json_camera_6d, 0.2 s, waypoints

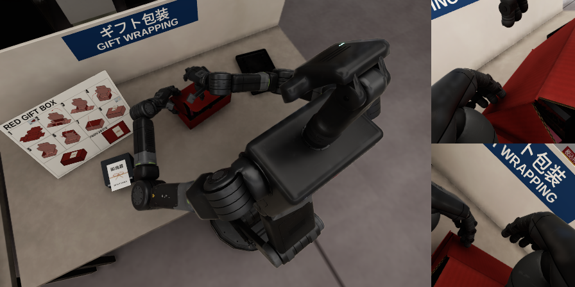R -85 -223 974, -14 23 96, -59 -80 10, 88, tips 14 -5 125, 21 98 126, 4 98 125, -13 99 122, -27 96 106. L -167 -179 1070, 42 20 89, -4 98 -21, 72, tips 15 -3 124, 21 -90 126, 4 -90 125, -13 -91 121, -27 -92 108. Base. Camera 1818, 1 -39 -92
{"right": {"position": [-0.085, -0.223, 0.974], "rotation": [-0.794, 0.558, -0.242, -0.593, -0.799, 0.103], "gripper": 0.088, "thumb": [0.014, -0.005, 0.125], "index": [0.021, 0.098, 0.126], "middle": [0.004, 0.098, 0.125], "ring": [-0.013, 0.099, 0.122], "little": [-0.027, 0.096, 0.106]}, "left": {"position": [-0.167, -0.179, 1.070], "rotation": [0.909, -0.053, -0.414, -0.036, 0.978, -0.205], "gripper": 0.072, "thumb": [0.015, -0.003, 0.124], "index": [0.021, -0.090, 0.126], "middle": [0.004, -0.090, 0.125], "ring": [-0.013, -0.091, 0.121], "little": [-0.027, -0.092, 0.108]}, "base": [0.000, 0.000, 0.000]}

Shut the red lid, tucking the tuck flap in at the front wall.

{"right": {"position": [-0.083, -0.213, 0.987], "rotation": [-0.788, 0.568, -0.240, -0.605, -0.786, 0.126], "gripper": 0.088, "thumb": [0.015, -0.005, 0.125], "index": [0.021, 0.098, 0.126], "middle": [0.004, 0.099, 0.125], "ring": [-0.013, 0.099, 0.122], "little": [-0.028, 0.099, 0.105]}, "left": {"position": [-0.167, -0.179, 1.071], "rotation": [0.909, -0.054, -0.412, -0.037, 0.977, -0.209], "gripper": 0.071, "thumb": [0.015, -0.004, 0.124], "index": [0.021, -0.088, 0.125], "middle": [0.004, -0.090, 0.125], "ring": [-0.013, -0.091, 0.121], "little": [-0.027, -0.092, 0.108]}, "base": [0.000, 0.000, 0.000]}
